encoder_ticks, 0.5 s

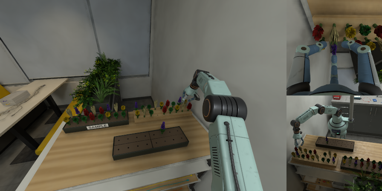R joints 27 45 44 13 68 -90, 649 -294 189, 30 0 -95, 48 87 15, 45, tips 0 -31 146, 26 15 146, -26 15 147. Torso joints 270. Base. Camera 60 193 660, 83 -16 -54, -19 -98 0
2360,2565,2547,2190,2821,1027,45,0,-31,146,26,15,146,-26,15,147,270,0,0,2048

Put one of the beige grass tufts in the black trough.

2358,2570,2602,2196,2761,1014,36,0,-26,145,20,12,145,-20,12,145,270,0,0,2048
